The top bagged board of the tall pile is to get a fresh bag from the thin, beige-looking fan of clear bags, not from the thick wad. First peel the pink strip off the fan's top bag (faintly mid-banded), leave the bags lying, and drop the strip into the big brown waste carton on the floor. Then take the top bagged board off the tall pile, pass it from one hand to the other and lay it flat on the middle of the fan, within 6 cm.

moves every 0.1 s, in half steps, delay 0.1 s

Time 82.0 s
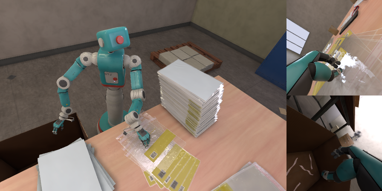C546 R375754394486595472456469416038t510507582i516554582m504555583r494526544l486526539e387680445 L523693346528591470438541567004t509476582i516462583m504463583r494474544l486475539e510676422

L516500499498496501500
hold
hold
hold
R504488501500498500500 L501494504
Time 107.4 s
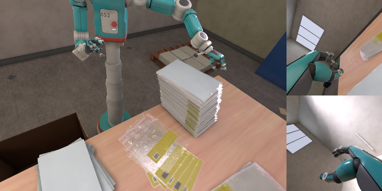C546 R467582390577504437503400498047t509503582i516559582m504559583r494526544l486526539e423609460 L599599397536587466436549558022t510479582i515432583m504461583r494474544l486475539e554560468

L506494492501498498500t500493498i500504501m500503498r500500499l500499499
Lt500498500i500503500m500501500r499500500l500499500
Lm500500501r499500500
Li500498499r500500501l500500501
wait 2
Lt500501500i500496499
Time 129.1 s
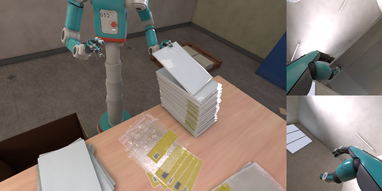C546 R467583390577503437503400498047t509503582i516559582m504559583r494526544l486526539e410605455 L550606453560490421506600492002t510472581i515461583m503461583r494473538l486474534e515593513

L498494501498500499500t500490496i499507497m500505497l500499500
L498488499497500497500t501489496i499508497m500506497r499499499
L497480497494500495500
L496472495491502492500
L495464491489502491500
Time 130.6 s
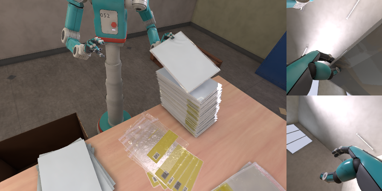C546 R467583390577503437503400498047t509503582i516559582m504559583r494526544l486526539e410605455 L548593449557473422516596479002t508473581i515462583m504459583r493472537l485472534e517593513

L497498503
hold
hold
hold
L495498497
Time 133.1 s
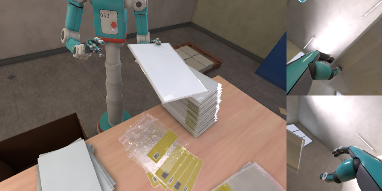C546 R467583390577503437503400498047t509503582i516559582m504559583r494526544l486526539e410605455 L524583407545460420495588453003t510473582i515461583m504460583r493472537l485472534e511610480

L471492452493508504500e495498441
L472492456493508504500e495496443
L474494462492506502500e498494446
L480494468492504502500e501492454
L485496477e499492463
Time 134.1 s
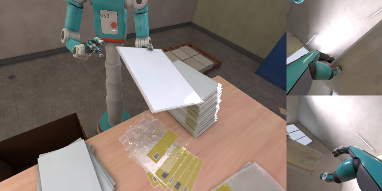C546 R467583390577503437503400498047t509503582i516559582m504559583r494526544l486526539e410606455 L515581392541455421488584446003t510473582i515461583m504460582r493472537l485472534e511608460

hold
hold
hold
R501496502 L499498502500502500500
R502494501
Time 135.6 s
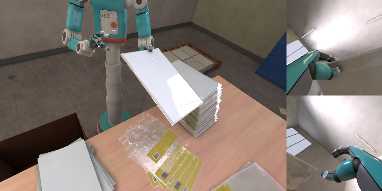C546 R474574389580499440500400500039t510507582i516556582m504556583r494526544l486526539e414604449 L515582392525455414478584450003t510473582i515460583m505460582r493472537l485472534e515608462

R506490500
R503494503r500500499 L499498502499502498500
L499498502499502498500
R499498502
hold
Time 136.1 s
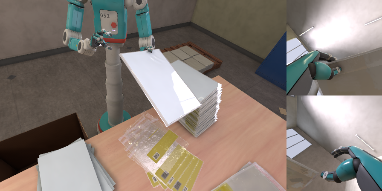C546 R475572388580499441499400500042t510505582i516557582m504557583r494526543l486526539e415603448 L515583391522455413476584451003t510473582i515460583m505460582r493472536l485472534e516608462

hold
Lt504488495
R499498502500498500500
R499498498
R503498491501494502500
R507498483501490504500
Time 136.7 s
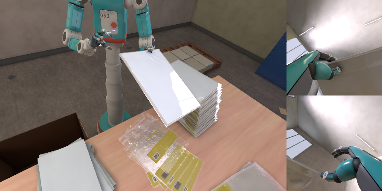C546 R475572388581499441499400500042t510505582i516557582m504557583r494526543l486526539e415603447 L515583391522455413476584451003t510473582i515460583m505460582r493472536l485472534e516608462

R510498478502486506500
R513498473504484505500
R514500471504484505500
R514498471502482506500
R514498471502484506500t500501500i500499500m500499500
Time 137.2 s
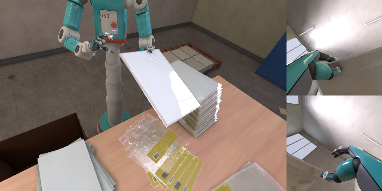C546 R479573381587504452504400498042t510505582i516557582m504557583r494526543l486526539e416596438 L515583391522455413476584451003t511473582i515460583m505460582r493472536l485472534e516608462

R515500474504486505500
R519502480504488505500t500503500i500498500m500498500
R523504485501492504500t500506499i500496500m500497499r500500499l500500499
R524508489t500501500i500498500m500499500r500501500l500500501
R527510494t500505500i500496500m500496500r500500499l501500500
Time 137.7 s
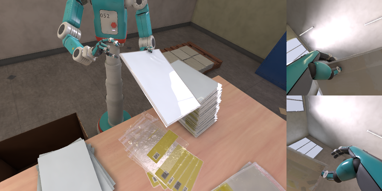C546 R484573374592509463508400497037t510508582i516554582m504555583r494526543l486526539e422588430 L515583391522455413476584451003t511473582i515460583m505460582r493472536l485472534e516608463

R528510496t500502500i500499500m500499500r500500501l500500501
R526510496t500506499i500497500m500497499r500500499l500500499
R524508495t500501500i500499500m500499500r500500501l500499500
R522508496t500504500i500497500m500497500r500500499l500500499
R516506499t500501500i500499500m500500501r500500501l500500501
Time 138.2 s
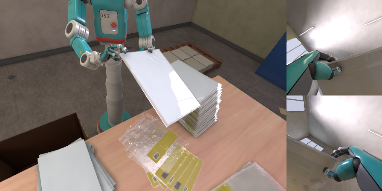C546 R491576371592509463508400497028t510513582i516551583m504551582r494527543l486526539e432584428 L515583391522455413476584451003t511473582i515460583m505460582r493472536l485472534e516608463

R509502503t500505499i500498500m500498500r500500499l500500499
Rt500498500i500499500r500500501l500500501e530472495
Lt502489496m498507497
R496496507m500499500
hold
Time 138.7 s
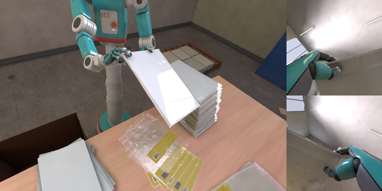C546 R495578370592509463508400497025t510514582i516549582m504549582r494527543l486526539e441577427 L515583392522455413476584451003t511473581i515459583m505460582r493472536l485472534e516607463

hold
Rt500504500i500496500m500496500
hold
Rt500504500i500496500m500495500
Rt500504500i500496500m500495500
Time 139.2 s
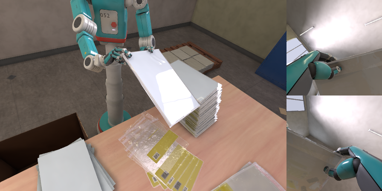C546 R495578370592509463508400497020t510516582i516545583m504546583r494527544l486526539e441577427 L515583391522455413476584451003t511473582i515459583m503460583r493472536l485472534e516607462

Ri500495500m499500500 Lt501490496i500510497m501506497
Rt500503500i500495500m500501500
Rt500503500i499500500
Rt500503500i499501500
Rt500504501
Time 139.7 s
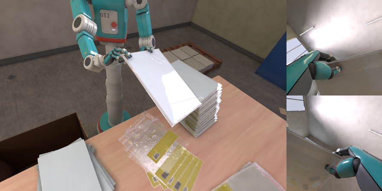C546 R494578370592509463508400497014t510521582i516543583m504545583r494527544l486526539e441577427 L515583392522455413476584451003t510473582i517459583m504460583r493472536l485472534e516607463

Rt500504500
Rt500505500
Rt500506500
hold
Rt500504498i500495499m500496499
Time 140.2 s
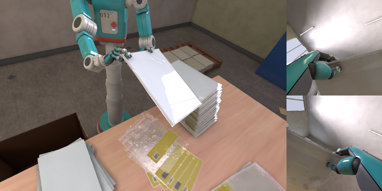C546 R494578370592509463508400497008t510527583i515544583m504545583r494527544l486526540e441577427 L515583392522455413476584451003t510473582i517459583m504460583r493472536l485472534e516607463

Rt501509496i500492498m500493498r500500498l501500498
Rt501512494i499491498m499492498
hold
Rr500500498l500500498
Ri499492497
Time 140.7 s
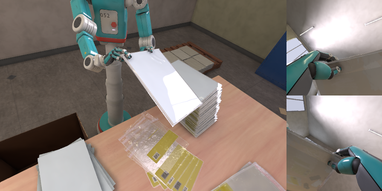C546 R494578370592509463508400497002t510530581i515541583m504542583r494527542l486526537e441577427 L515583392522455413476584451003t510472581i517459583m504460583r493472536l485472534e516607463

hold
Rr499500498l500500498
Li497510496
L497498503500500500500t501495498i498505498m500503498
Rr500500498l500501499 Lt501500500i501500500m500501500
Rt501507497i499495498m501497498 Lt500502500i501498500m500498500
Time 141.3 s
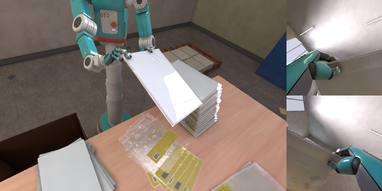C546 R494578370592509463508400497002t510530581i516541583m503542583r493527539l486526535e441577427 L515583392522455413476584451004t510473581i516459583m504460583r493472536l485472534e516607463

Rr500501499 Lt500504500i501496500m500496500
Ri499494498 Lt500507500i499496500m500494500r500501501l500501501
Lt500508500m500496500r500501503l500501502
Lt500506500i499501500m499500500r501502503l501501504
Lt500502500m500502500r500501504l500500502
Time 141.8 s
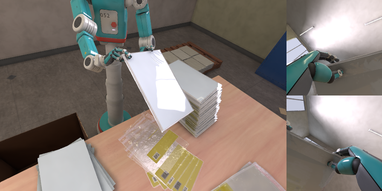C546 R495578370592509463509400497003t510529582i516541583m505541582r493528538l486527534e442577427 L515583391522455413476584451018t510481582i516454583m504454583r493473538l485473535e516607463

Lt500506500i499496499m500495500r500500503l500500502
L497496505r500500502l500500501
Re498502499 L494496508t500508500i500492500m500492500
L490494514t500506500r500500501l500500501
L484490522t500505500i500495500m500495500r500500502
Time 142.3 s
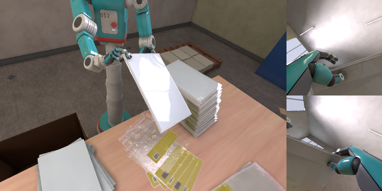C546 R495578370592509463509400497003t510528582i516541583m505542582r493528538l486527534e441577427 L514583392522455413476584451031t510489582i516448583m504448583r493474542l486474538e516607463

L479488527t500503500m500497500l501501501
L480486531501500498500t500503500i500497500m500497500
L481484535502502493500
L487482540507502488500t500502500i500498500m500498500
L492482542511504482500
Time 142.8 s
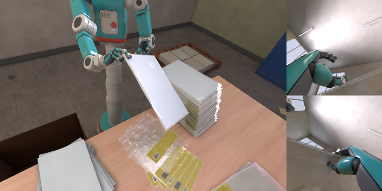C546 R495578370592509463509400497003t509528582i516540582m505543582r493528538l486527534e441577427 L510580399520456412478585452041t510494582i516444583m504444583r494474544l486474539e516609469

Rt504509497i499496499 L495480545513504479500t500502500i500498500m500498500
L495478545514504477500
L495478545514506477500t500502500i500498500m500498500
L496480543514506479500e544470543
Rt505509496i500497499m499494497 L497482537511504482500
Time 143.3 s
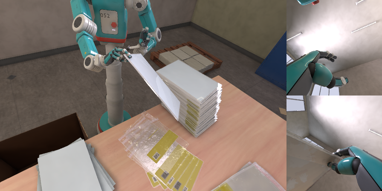C546 R495578370592509463509400497004t509528582i515540582m505544583r493528538l486527534e441577427 L509575410508465407494593464046t510497582i516441583m504441583r494474544l486474539e525605483

R496496507 L496486526507502488500t500501500
L496492516504502493500
hold
hold
hold
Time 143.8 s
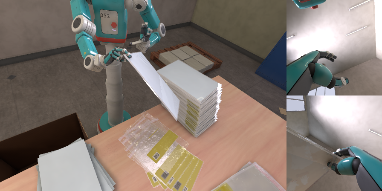C546 R495578370592509463509400497004t509528581i516540582m505543582r493528538l486527534e440578427 L509573415503469405501595469047t510498582i516441583m504441583r494474544l486474539e531600489

hold
hold
R498494507500502500500 L497498503
R498494507500504500500
R497494505499506498500
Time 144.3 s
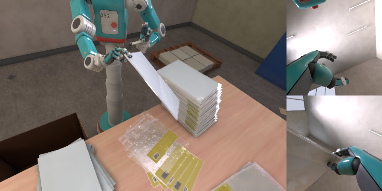C546 R495578370592509462509400497004t509528581i516540582m505543582r493528538l486527534e439578427 L509573415504469405501595469047t510498582i516441583m504441583r494474544l486474539e531600489

R499492504499506498500
R501490504500508500500
R501490504500508500500t506511496i499496499m499493497e491502499
R501490504499510498500t505509497e495498497
R502490501499510498500t506510496r500501499e498498501
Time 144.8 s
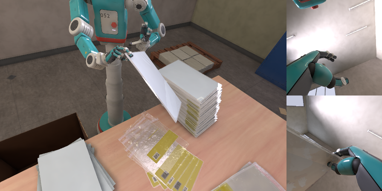C546 R496576369589509456508400496004t510528582i516540582m505543582r493528538l486527534e436581427 L509573415504469405501595469047t510498582i516441583m504441583r494474544l486474539e531600489

R502490501499510498500t506512495i499495499m499492497e500502500
R505490503500510500500t505514494l500501500e502502501
R505490503500510500500t504512495i499494498e503502503
R503490503499510498500e505500503
R502490501499512498500
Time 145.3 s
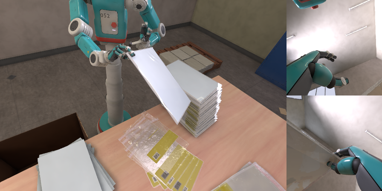C546 R498574368585509448508400496003t511528582i515540583m504543582r493529537l486528534e436582428 L509573415504469405501595469047t510498582i516441583m504441583r494474544l486474539e531600489

R502490501500512500500
R502490501500510500500
R502490501499510498500
R502490501499510498500
R503490503499510498500e506496500
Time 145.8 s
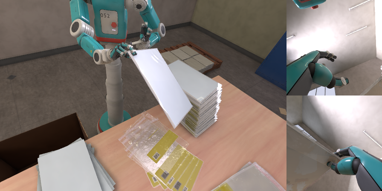C546 R499572367579508440507400495003t511528582i515540582m504543582r493529537l486528534e437583428 L509573415504469405501595469047t510498582i516441583m504441583r494474544l486474539e531600489

R503492503500510500500e506494498
R502492501500510500500e508496500
R502492501499508498500
R501492502499506498500
R501494504500506500500
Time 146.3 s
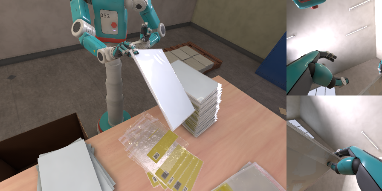C546 R501571366574508434506400494003t511528582i515540582m504543582r493529537l486528534e438583429 L509573415504469405501595469047t510498582i516441583m504441583r494474544l486474539e531600489

R499494504500504500500
hold
R497496505499502498500e501490496
R497496505
hold
